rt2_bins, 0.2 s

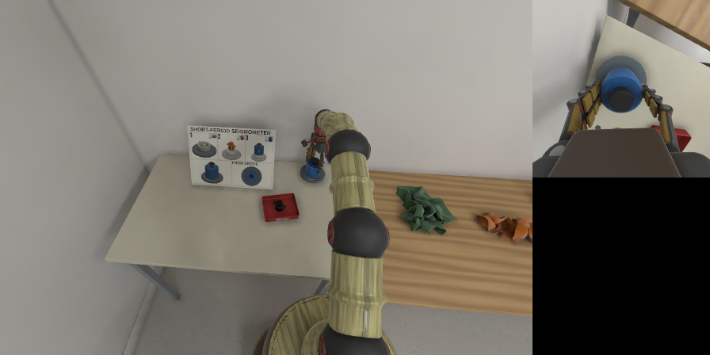R 777 -290 80, 0 0 -100, -100 -9 0, 79. Base. Camera 57 166 943, 62 -17 -76, -27 -96 0

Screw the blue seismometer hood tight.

0 128 128 128 128 128 43 119 128 128 128
